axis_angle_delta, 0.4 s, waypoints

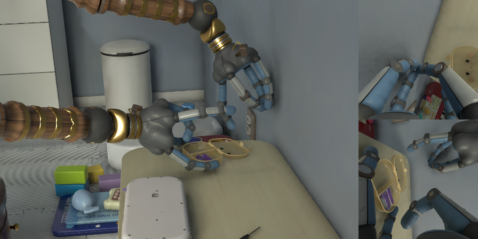R 803 35 416, 92 33 -21, 39 -68 62, 195, tips 0 -118 177, -26 0 113, 0 109 179, -93 0 179. L 962 113 438, 50 -31 -81, -53 -85 0, 1, tips 0 6 175, 16 4 181, 0 -14 179, -105 0 179. Camera 653 -1072 846, 7 94 -34, 100 -9 -3

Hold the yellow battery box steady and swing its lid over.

right position: 0.4 -0.1 -0.1; thumb: 0.0 0.0 0.0; index: 0.0 0.0 0.0; middle: 0.0 0.0 0.0; ring: 0.0 0.0 0.0
left position: -2.2 1.4 0.1; rotation: -0.01 0.01 1.00 10.3; gripper: 0.0; thumb: 0.0 -0.2 -0.1; index: -0.2 0.2 -0.1; middle: 0.0 0.0 0.0; ring: -0.1 0.0 0.0
